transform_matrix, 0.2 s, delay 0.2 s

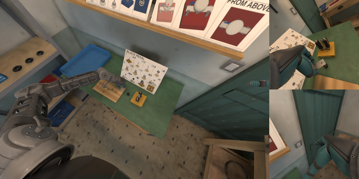R 539 -258 612, 49 29 -82, 50 -87 0, 96, tips 15 -12 123, 21 106 124, 4 106 125, -13 107 122. L 472 313 146, 1 0 -100, -59 81 -1, 10, tips 15 -29 124, 16 -63 126, 7 -45 63, -10 -43 56. Base. Head 31 64. Camera 213 32 846, 38 22 -90, 51 -86 0
right matrix: 0.712 0.500 0.493 0.539 0.410 -0.866 0.287 -0.258 0.571 -0.002 -0.821 0.612; gripper: 0.096; thumb: 0.015 -0.012 0.123; index: 0.021 0.106 0.124; middle: 0.004 0.106 0.125; ring: -0.013 0.107 0.122
left matrix: -0.808 -0.589 0.008 0.472 -0.589 0.808 -0.005 0.313 -0.004 -0.008 -1.000 0.146; gripper: 0.010; thumb: 0.015 -0.029 0.124; index: 0.016 -0.063 0.126; middle: 0.007 -0.045 0.063; ring: -0.010 -0.043 0.056
base: 0.000 0.000 0.000
head: 0.533 1.115

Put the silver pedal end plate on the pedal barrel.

right matrix: 0.711 0.501 0.493 0.539 0.410 -0.866 0.288 -0.258 0.571 -0.003 -0.821 0.612
left matrix: -0.966 -0.258 0.000 0.484 -0.258 0.966 -0.009 0.209 0.003 -0.008 -1.000 0.177; gripper: 0.000; thumb: 0.016 -0.041 0.121; index: 0.017 -0.052 0.122
